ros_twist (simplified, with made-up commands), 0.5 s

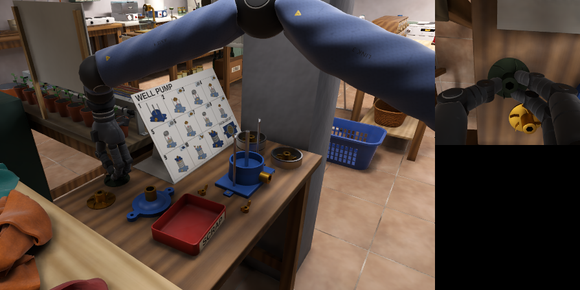R 781 -887 37, 0 0 -100, -64 77 0, 14, tips 0 -18 176, 15 20 178, -15 16 177. Base. Camera 682 -1 554, -23 -86 -46, -97 26 -1

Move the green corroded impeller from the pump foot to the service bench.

twist: {linear: {x: 0.000, y: 0.001, z: -0.009}, angular: {x: 0.00, y: 0.00, z: 0.00}}
gripper: {position: 0.000}
thumb: {thumb_x: 0.000, thumb_y: -0.015, thumb_z: 0.007}
index: {index_x: 0.000, index_y: 0.013, index_z: 0.006}
middle: {middle_x: 0.000, middle_y: 0.010, middle_z: 0.004}
cmd_vel: {linear: {x: 0.000, y: 0.000}, angular: {z: 0.000}}
